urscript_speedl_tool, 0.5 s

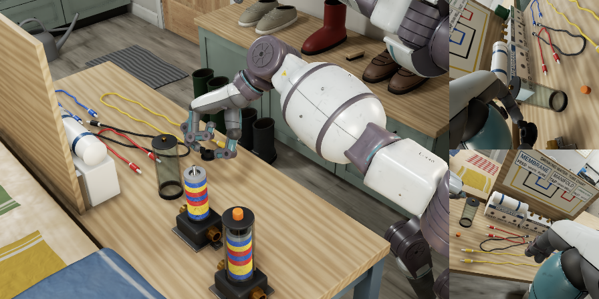R 75 515 1364, 0 100 0, -96 0 -29, 119, tips 21 -14 152, 30 130 154, 6 130 155. L -75 710 960, -25 88 -41, 86 1 -50, 19, tips 24 -30 133, 26 -85 135, 9 -54 80. Camera 859, -3 59 81, 100 5 0

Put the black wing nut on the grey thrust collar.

speedl(in_tool([0.000, 0.000, 0.000, 0.00, 0.00, 0.00]), a=5) # right
rq_move(0) # right
set_thumb([0.000, 0.000, 0.000]) # right
set_index([0.000, 0.000, 0.000]) # right
set_middle([0.000, 0.000, 0.000]) # right
speedl(in_tool([-0.181, 0.037, -0.044, -0.25, 0.01, -0.44]), a=5) # left
rq_move(245) # left
set_thumb([0.000, 0.000, 0.000]) # left
set_index([0.000, 0.000, 0.000]) # left
set_middle([0.000, -0.004, -0.003]) # left
